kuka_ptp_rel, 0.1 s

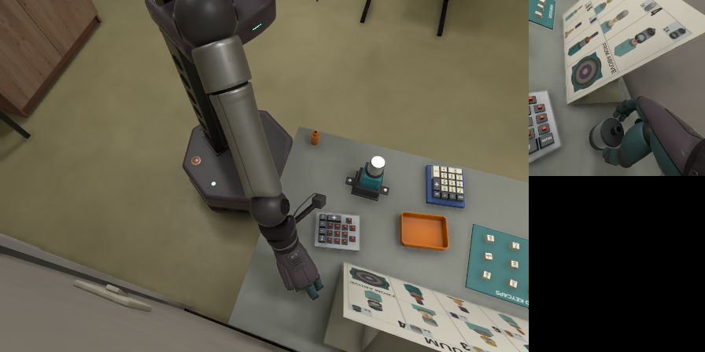R joints 23 69 5 69 34 8 -47, 704 -197 63, 0 0 -100, 99 -13 0, 58, tips 15 11 124, 24 83 126, 6 84 125, -10 40 66, -21 39 59. Torso joints 748. Base. Camera 803 -312 891, -39 21 -89, 60 80 -7

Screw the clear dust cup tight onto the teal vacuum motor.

GRIP(48.6)
SET_thumb({thumb_x 0.1, thumb_y 1.4, thumb_z 0.0})
SET_middle({middle_x 0.0, middle_y -1.1, middle_z 0.0})
